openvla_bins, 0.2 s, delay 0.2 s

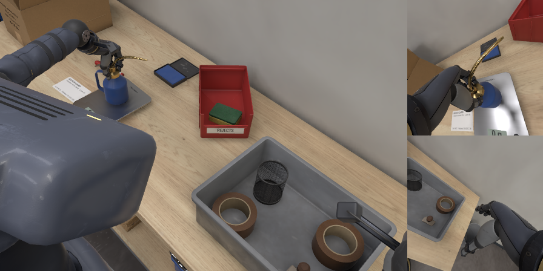R 298 215 607, -3 68 73, 72 -49 48, 96, tips 15 -12 123, 21 106 124, 4 106 125, -13 107 122, -28 104 102. L -288 -203 1226, -3 68 73, -43 65 -62, 32, tips 15 -23 124, 21 -71 126, 4 -70 126, -13 -63 122, -28 -66 109. Camera 903, 3 -68 -74

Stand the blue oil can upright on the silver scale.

128 128 128 128 128 128 255 128 128 128 128 128 128 128 128 128 128 128 128 128 128 128 128 128 128 128 128 128 46 128 128 128 128 128 128 128 128 128 128 128 128 128 128 128
